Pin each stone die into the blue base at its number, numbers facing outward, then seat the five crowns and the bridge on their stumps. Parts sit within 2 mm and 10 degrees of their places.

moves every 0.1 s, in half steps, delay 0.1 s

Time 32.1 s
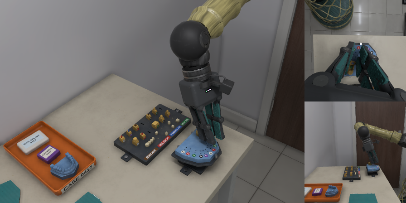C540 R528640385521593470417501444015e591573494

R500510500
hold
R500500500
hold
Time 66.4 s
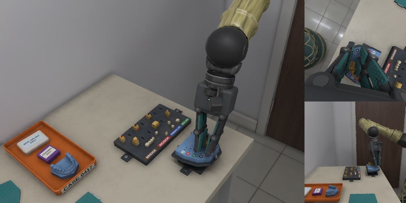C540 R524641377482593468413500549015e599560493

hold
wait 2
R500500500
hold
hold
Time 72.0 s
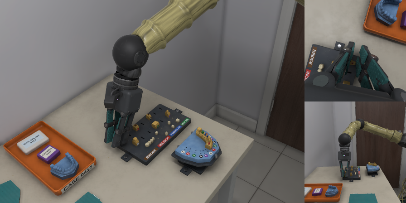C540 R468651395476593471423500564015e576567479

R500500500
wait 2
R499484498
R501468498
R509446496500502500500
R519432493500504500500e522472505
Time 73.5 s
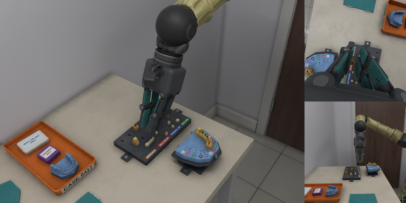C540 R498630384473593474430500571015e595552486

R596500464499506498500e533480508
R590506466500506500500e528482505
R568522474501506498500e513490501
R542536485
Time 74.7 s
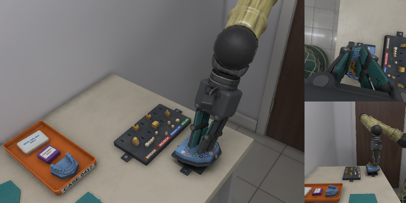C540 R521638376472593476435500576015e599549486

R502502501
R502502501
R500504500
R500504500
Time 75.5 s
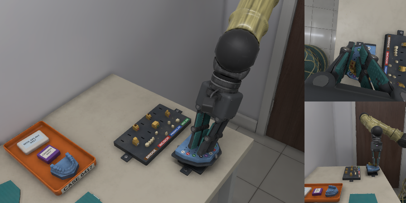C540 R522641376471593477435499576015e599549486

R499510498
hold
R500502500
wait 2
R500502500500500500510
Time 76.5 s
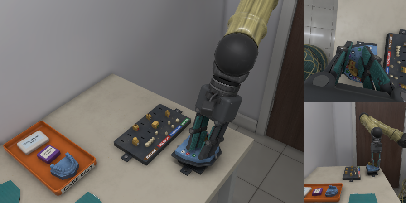C540 R522642376471593477435499576025e599549486

hold
hold
hold
R501490498
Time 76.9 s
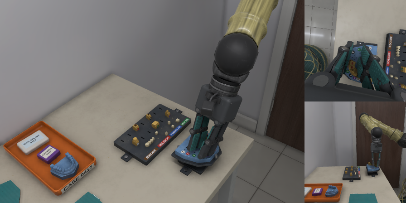C540 R522642376471593477435499576021e599549486

R501476498e505498503
R494466510502498499500e511504510
R483464531500496500500
R471472555500494500500
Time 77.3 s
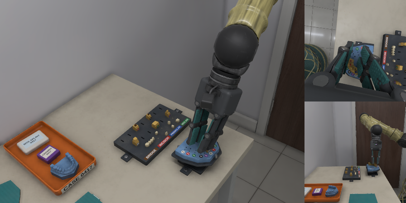C540 R520636379472593477434499575021e602550489

R460486577500492500500
R453496587500490500500e528550544
R449500590500490500500e526554543
R450500592500490500500
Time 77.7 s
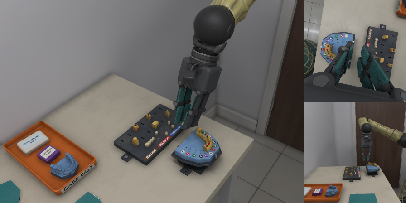C540 R510634398474593474429500570021e608560498

R451502589500490500500
R455514580501492502500
R464538567501492502500
R475550546500494500500
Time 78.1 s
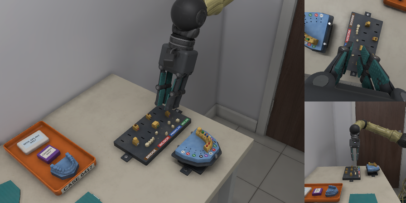C540 R501638416476593471424500565021e611568502

R486546524500496500500e494526508
R496530507e495518505
R500512500
hold
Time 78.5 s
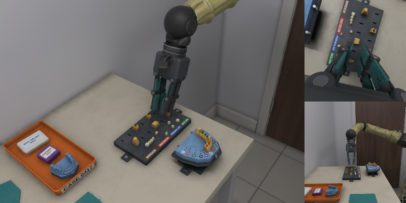C540 R499645419476593471423500563021e610572504

hold
R501512498
R501526496
R501528498
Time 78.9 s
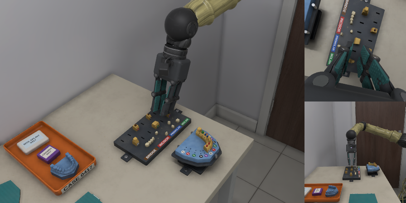C540 R499649419476593471423500564021e609572503

R499520498
R499508498
R501502498
hold
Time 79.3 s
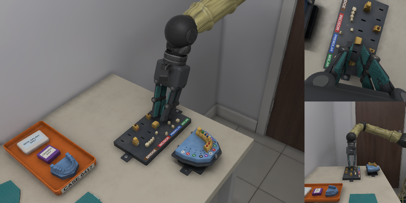C540 R499651418476593471423500564021e609573503

hold
R500498500502500499489
hold
hold
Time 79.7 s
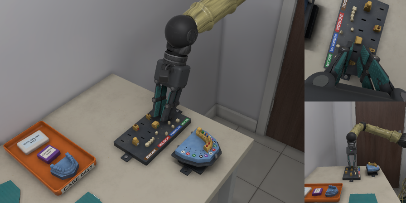C540 R499651419476593472423500564015e609572503

hold
hold
R499500498500500500494
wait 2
R500484500
R501466498
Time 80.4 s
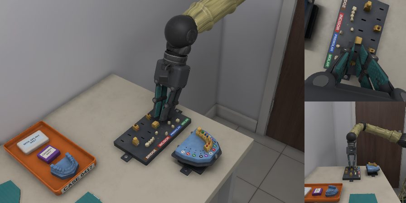C540 R499650419476593472423500564015e609572503

R504444491500506500500e508488498
R509430479500512500500
R517426462500520500500
R525432444502526499500
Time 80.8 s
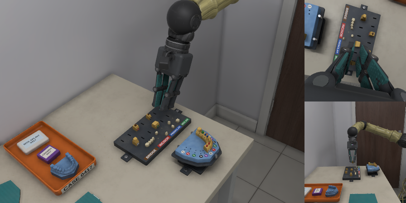C540 R501636414474593474429500570015e611567502

R532456425502530499500
R539484411499530498500e482444463
R542498408499530498500e474444457
R542500408499530498500e470438448
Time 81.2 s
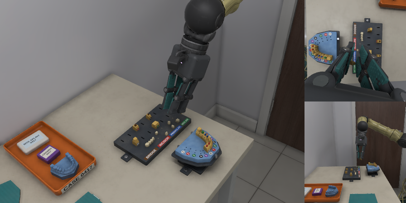C540 R509630397469593481447499585015e607553493

R542498406500530500500e468432440
R541502411500528500500
R532520434498522499500
R520536459498514499500
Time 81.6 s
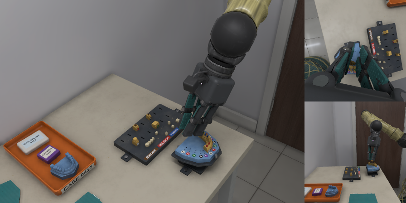C540 R517632378466593488465499594015e600539480

R508536483
R503528495500502500500
R499514498
hold
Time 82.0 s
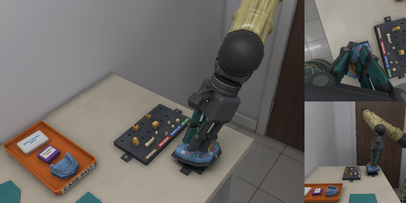C540 R518638376465593489468499595015e597538477

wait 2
R500500500
hold
R501502502
hold
R500500500
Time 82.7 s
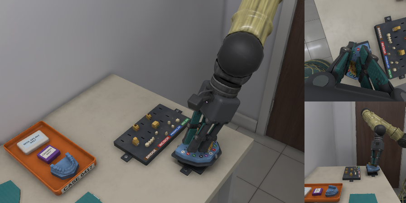C540 R518638376465593489468499595015e597538477

hold
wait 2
R502502499499500498500e497508505
R502504501
hold
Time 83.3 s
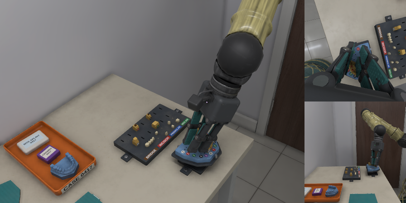C540 R518639376466593489468500595015e597539477

R502502499
R501504498
R499506498
R500508500
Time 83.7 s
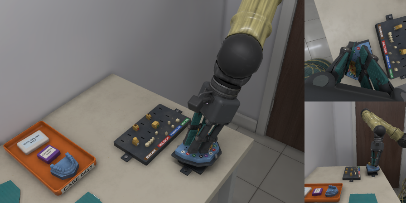C540 R519640376466593489468500595015e596539477

R500510500
R500512500
R500508500
R500508500
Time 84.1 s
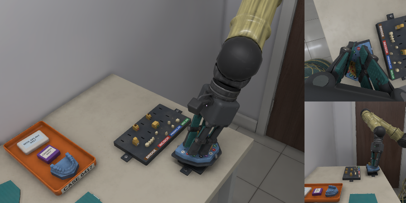C540 R519641376466593489468500595015e596540477

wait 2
R500498500
R500492500
R500484500
R500480500
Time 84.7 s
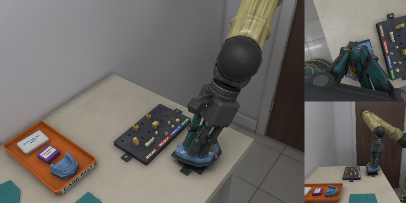C540 R519640377466593489468500595015e597539477

hold
R499498498
hold
hold
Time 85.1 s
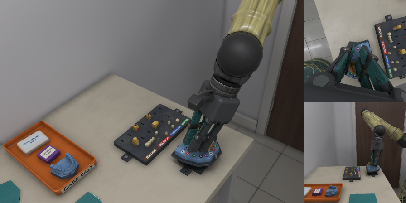C540 R519639376466593489468500595015e597539477

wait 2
R502502499501500502500
R502504499
R500506500
R499508498e494508502
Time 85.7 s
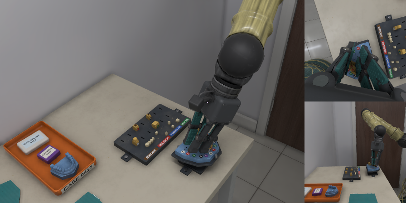C540 R519639376465593489468499595015e597539477

R499510498
R500510500
R502508499
R502508499
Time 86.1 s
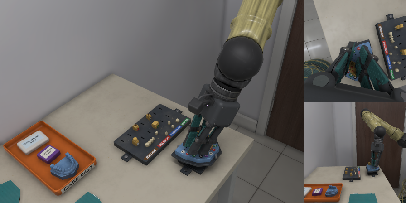C540 R519641376465593489468499595015e596540477

hold
hold
R500500500
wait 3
R500500500500500500510
R500500500500500500506
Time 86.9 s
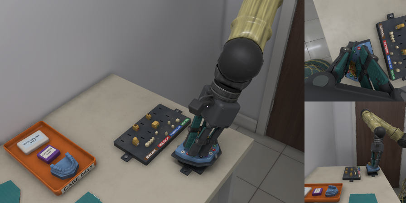C540 R519642376465593489468500595015e596540477

hold
hold
R499494498
R499482498
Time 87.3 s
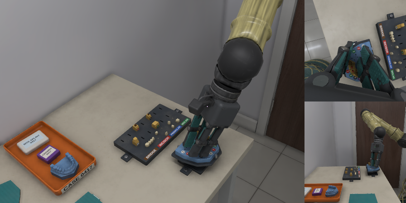C540 R519642377465593489468500595021e596540477

R497472503500498500500
R486466516500492500500
R470470535500486500500
R454484553500480500500e516544543
